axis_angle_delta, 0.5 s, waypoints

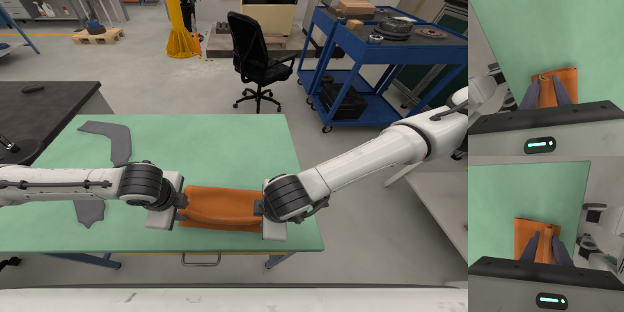R 320 -93 184, 19 -1 -98, -98 9 -19, 35. L 342 157 186, 19 -1 -98, 98 -9 19, 35. Base. Head 0 52. Camera 146 0 704, 62 0 -78, 0 -100 0

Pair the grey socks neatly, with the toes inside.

right position: -0.1 0.0 2.0; rotation: -0.01 1.00 -0.01 1.4
left position: -0.1 0.0 1.9; rotation: -0.09 1.00 0.02 1.1
base: 0.0 0.0 0.0
head: -0.1 0.0
